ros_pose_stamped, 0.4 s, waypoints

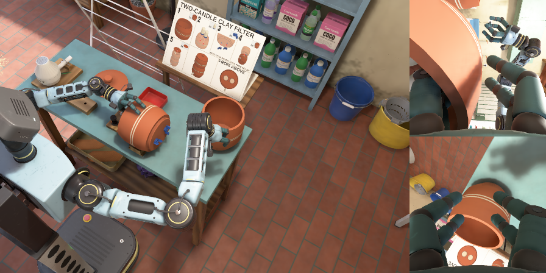R 521 -428 1051, 39 -17 -91, -47 81 -35, 40, tips 18 -28 131, 19 28 131, -19 28 131, -19 -28 131. L 486 -86 1025, 1 -100 -7, 0 -7 100, 23, tips 18 19 131, 19 -20 131, -19 -19 131, -19 19 131. Base. Camera -137 -693 2194, 48 23 -85, 52 -85 6
right_pose: {position: {x: 0.5212, y: -0.4278, z: 1.0508}, orientation: {x: -0.277, y: 0.936, z: -0.139, w: 0.165}}
right_gripper: {position: 0.0403}
right_thumb: {thumb_x: 0.0184, thumb_y: -0.0281, thumb_z: 0.1309}
right_index: {index_x: 0.0186, index_y: 0.0284, index_z: 0.1311}
right_middle: {middle_x: -0.0186, middle_y: 0.0277, middle_z: 0.1306}
right_ring: {ring_x: -0.0186, ring_y: -0.0284, ring_z: 0.1309}
left_pose: {position: {x: 0.4859, y: -0.0861, z: 1.0252}, orientation: {x: 0.731, y: 0.002, z: 0.002, w: 0.682}}
left_gripper: {position: 0.0227}
left_thumb: {thumb_x: 0.0183, thumb_y: 0.0192, thumb_z: 0.1308}
left_index: {index_x: 0.0186, index_y: -0.0196, index_z: 0.1307}
left_middle: {middle_x: -0.0186, middle_y: -0.0192, middle_z: 0.1309}
left_ring: {ring_x: -0.0186, ring_y: 0.0187, ring_z: 0.1311}
base: {forward: 0.0000, left: 0.0000, turn_left: 0.000}

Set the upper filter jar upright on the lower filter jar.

right_pose: {position: {x: 0.5212, y: -0.4278, z: 1.0507}, orientation: {x: -0.277, y: 0.936, z: -0.139, w: 0.166}}
right_gripper: {position: 0.0407}
right_index: {index_x: 0.0186, index_y: 0.0284, index_z: 0.1314}
right_middle: {middle_x: -0.0186, middle_y: 0.0276, middle_z: 0.1306}
right_ring: {ring_x: -0.0186, ring_y: -0.0283, ring_z: 0.1309}
left_pose: {position: {x: 0.4859, y: -0.0862, z: 1.0252}, orientation: {x: 0.731, y: 0.002, z: 0.002, w: 0.682}}
left_gripper: {position: 0.0108}
left_thumb: {thumb_x: 0.0183, thumb_y: 0.0126, thumb_z: 0.1308}
left_index: {index_x: 0.0186, index_y: -0.0133, index_z: 0.1307}
left_middle: {middle_x: -0.0186, middle_y: -0.0127, middle_z: 0.1309}
left_ring: {ring_x: -0.0186, ring_y: 0.0107, ring_z: 0.1311}
base: {forward: -0.0001, left: 0.0002, turn_left: 0.000}
